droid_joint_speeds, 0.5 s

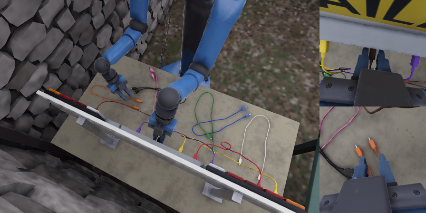R joints -7 12 92 29 -96 -73, 517 -53 89, 5 50 -87, 100 -9 1, 26. L joints 3 27 106 -3 -107 5, 631 258 270, 43 8 -90, 18 -98 0, 19. Torso joints 683. Base. Camera 743 393 1042, -27 -26 -93, -59 81 -5

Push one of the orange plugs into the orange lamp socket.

[-0.13, 0.26, -0.57, 0.02, 0.03, -0.54, 0.72, -0.03, -0.16, 0.47, 0.01, -0.10, -0.06, 0.72, 0.000, 0.000, 0.000, 0.000]
